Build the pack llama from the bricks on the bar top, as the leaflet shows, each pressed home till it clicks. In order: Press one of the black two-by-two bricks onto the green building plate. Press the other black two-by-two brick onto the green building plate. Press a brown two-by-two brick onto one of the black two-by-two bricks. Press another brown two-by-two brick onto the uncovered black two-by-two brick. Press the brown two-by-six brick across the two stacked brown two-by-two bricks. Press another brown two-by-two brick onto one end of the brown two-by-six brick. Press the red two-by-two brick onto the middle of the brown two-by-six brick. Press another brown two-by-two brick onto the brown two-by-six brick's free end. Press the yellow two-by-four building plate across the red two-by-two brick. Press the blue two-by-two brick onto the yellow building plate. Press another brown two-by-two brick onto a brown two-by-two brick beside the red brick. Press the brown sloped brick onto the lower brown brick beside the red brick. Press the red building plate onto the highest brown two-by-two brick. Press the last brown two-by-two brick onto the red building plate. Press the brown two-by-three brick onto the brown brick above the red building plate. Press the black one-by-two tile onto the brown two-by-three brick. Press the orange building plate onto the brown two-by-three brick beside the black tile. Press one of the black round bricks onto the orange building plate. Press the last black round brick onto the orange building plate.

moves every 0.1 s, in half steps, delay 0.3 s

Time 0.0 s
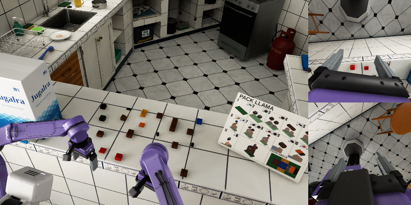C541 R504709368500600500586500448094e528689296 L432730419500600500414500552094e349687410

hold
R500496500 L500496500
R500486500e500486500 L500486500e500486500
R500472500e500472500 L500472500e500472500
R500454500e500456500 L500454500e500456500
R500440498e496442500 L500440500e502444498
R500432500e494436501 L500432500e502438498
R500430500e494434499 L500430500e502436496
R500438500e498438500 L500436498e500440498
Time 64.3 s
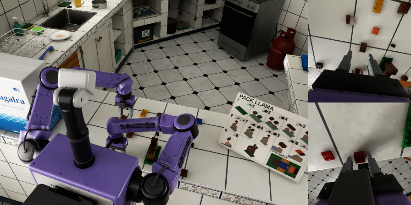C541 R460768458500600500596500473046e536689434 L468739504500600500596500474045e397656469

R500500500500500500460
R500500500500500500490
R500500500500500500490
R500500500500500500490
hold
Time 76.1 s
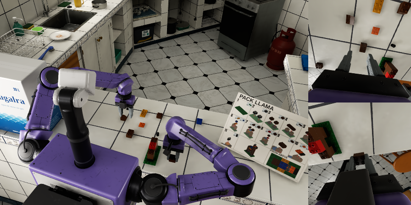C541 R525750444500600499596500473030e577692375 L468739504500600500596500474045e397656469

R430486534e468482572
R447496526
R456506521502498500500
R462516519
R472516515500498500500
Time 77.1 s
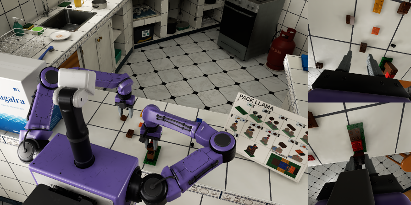C541 R501746456500600500597500475030e567683404 L468739504500600500596500474045e397656469

R498516502
R498524502
R498528502
R500526500
R500524502
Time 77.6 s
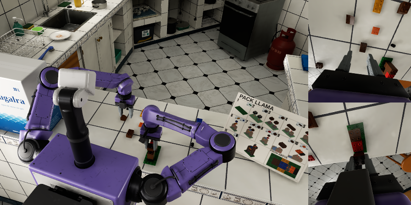C541 R501748456500600500597500475030e566683404 L468739504500600500596500474045e397656469

R500520502e504516502
R500520502
R500520500
R500522500
R500524500
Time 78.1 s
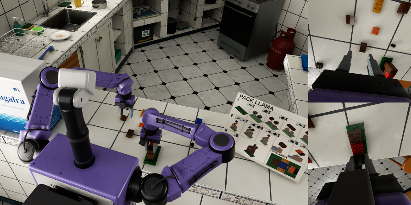C541 R501752457500600500597500475030e566685405 L468739504500600500596500474045e397656469

hold
R500516500
R500508500
hold
R500506500
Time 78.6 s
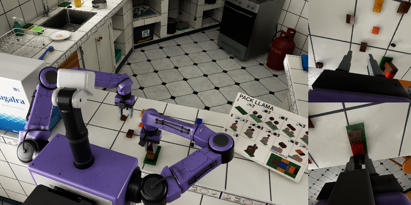C541 R501753457501600500597499475030e566686406 L467739503500600500596500474045e397656469

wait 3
R502502498
R502500498
hold
R502502498
R500504500
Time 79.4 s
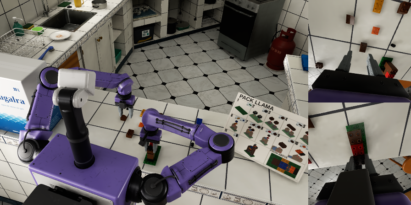C541 R501753457500600500597500475030e566686405 L468739504500600500596500474045e397656469

R500508500
R500514500
R500520500
R500522500
hold
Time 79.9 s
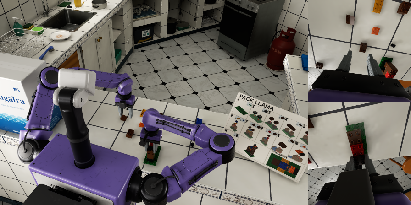C541 R501753456500600500597500475030e566686405 L468739504500600500596500474045e397656469

R500508500e500510502
R500500500
R500498500
hold
hold
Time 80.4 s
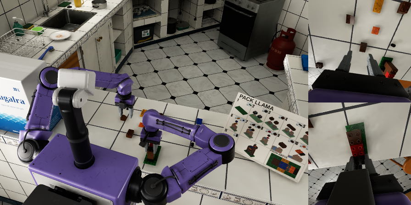C541 R501754456500600500597500475030e567686405 L468739504500600500596500474045e397656469

hold
hold
hold
R500500500500500500515
hold
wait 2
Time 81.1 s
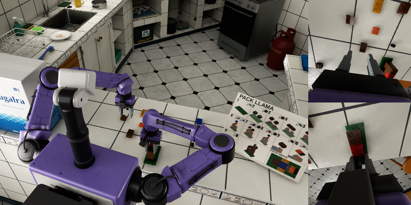C541 R501754456500600500597500475030e567686405 L468739504500600500596500474045e397656469

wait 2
R500478500
R502458504500500500540
R514444514502494500540
R527446527500486500537e503486490
R536462534500480500500e503500494
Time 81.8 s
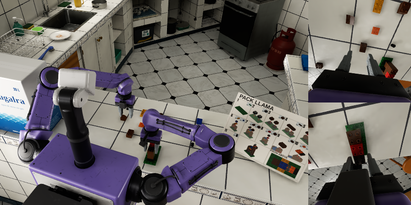C541 R501753457500600500597500475045e567686405 L468739504500600500596500474045e397656469

R539480538500478500500
R548498547500470500500
R559506557500462500500
R572512568500454500500e503534508
R579518573500450500500
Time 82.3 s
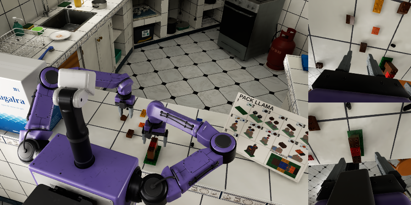C541 R507745462500600500599500484090e567684403 L468739504500600500596500474045e397656469

R582520577500448500500
R582524579502448500500
R582522579502448500500e491536523
R580524577502448500500e487536528
R582524577502448498500e485536528
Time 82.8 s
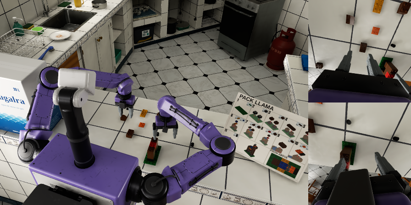C541 R520747474499600499599501514090e567689405 L468739504500600500596500474045e397656469

R582524577502446498500e478532537
R580522579502446498500e474532539
R580522579502446500500
R580522579502448500500
R580524577502448500500
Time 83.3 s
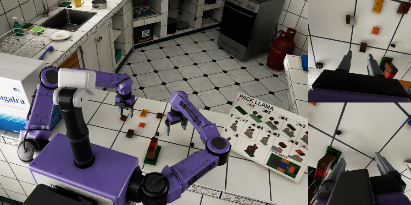C541 R535751489500600499589501546090e565695410 L468739504500600500596500474045e397656469

R571522570502454498500
R559516557502462498500
R539510538502474498500
R521504522
hold
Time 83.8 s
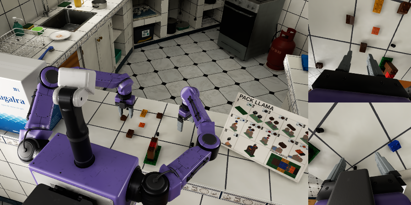C541 R550756503499600499568501573090e558700419 L468739504500600500596500474045e397655469

R502500504
hold
hold
B500500501
B500500509
B500500523
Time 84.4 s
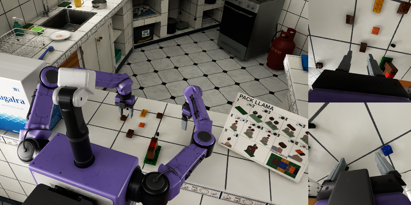C541 R554757507500600500562500579090e553701423 L468739504500600500596500474045e397655469

L498500500 B500500542
R494498503 B500500557
R492498503 L492500503 B500500568
R492498503e496506502 B500500574
Re498508500 B500500575
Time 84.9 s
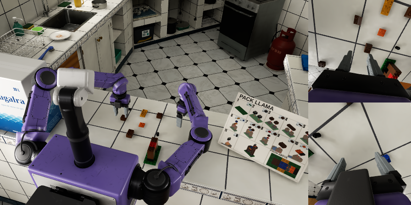C541 R544757515500600500556500583090e551701429 L458739505500600500598500481045e392655467

B500500571
B501500562
B501500549
R504500500 B501500534
L504500500 B500500516
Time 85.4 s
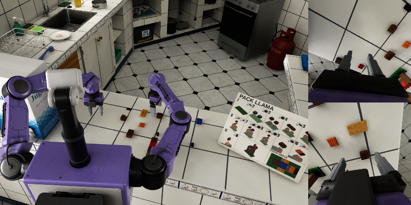C541 R505757536500600500534500594090e533702454 L424739506500600500600500506045e370656451

hold
R508500497 L506500499
hold
hold
R498500500
